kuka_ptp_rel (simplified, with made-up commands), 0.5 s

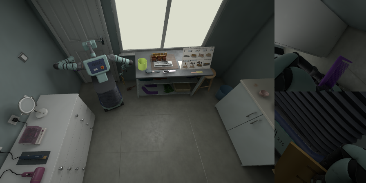R joints -8 61 -19 106 106 -64 -85, 197 -331 357, -15 -1 -99, -19 98 2, 0, tips 11 34 104, 17 45 105, 2 46 105. L joints 67 100 -50 125 148 -116 -124, 413 349 633, 6 -24 -97, 91 -38 15, 0, tips 13 -31 104, 18 -41 105, 4 -42 106. Torso joints 10. Base. Camera -1301 -64 1996, 53 -20 -82, -40 -91 -4

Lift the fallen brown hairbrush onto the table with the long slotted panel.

R: PTP_REL {A1 0.37, A2 -0.07, A3 -0.25, A4 -0.39, A5 0.41, A6 -0.35, A7 0.01}
L: PTP_REL {A1 0.24, A2 -0.24, A3 -0.05, A4 -0.17, A5 0.25, A6 -0.42, A7 0.35}
SET_base({forward -91.9, left 4.6, turn_left 8.96})
